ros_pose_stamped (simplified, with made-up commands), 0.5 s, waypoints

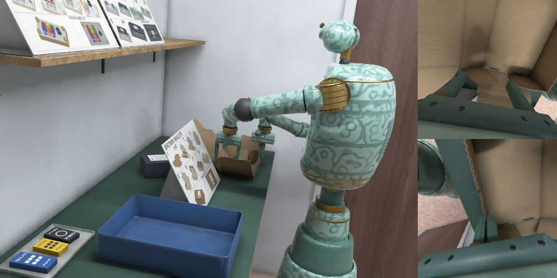R 378 -176 887, 2 1 -100, 99 15 2, 3. L 487 11 902, 2 1 -100, -99 -15 -2, 87. Base. Camera -123 1699 1499, 37 -89 -27, -91 -41 8
right_pose: {position: {x: 0.3779, y: -0.1765, z: 0.8873}, orientation: {x: 0.651, y: 0.759, z: 0.013, w: 0.004}}
right_gripper: {position: 0.0027}
left_pose: {position: {x: 0.4871, y: 0.0112, z: 0.9023}, orientation: {x: -0.759, y: 0.651, z: -0.003, w: 0.009}}
left_gripper: {position: 0.0870}
base: {forward: 0.0000, left: 0.0000, turn_left: 0.000}

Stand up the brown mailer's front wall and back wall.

right_pose: {position: {x: 0.3770, y: -0.1762, z: 0.8799}, orientation: {x: 0.651, y: 0.759, z: 0.009, w: 0.000}}
right_gripper: {position: 0.0000}
left_pose: {position: {x: 0.4336, y: -0.0002, z: 0.8971}, orientation: {x: -0.759, y: 0.651, z: 0.007, w: 0.000}}
left_gripper: {position: 0.0718}
base: {forward: -0.0001, left: -0.0001, turn_left: 0.000}
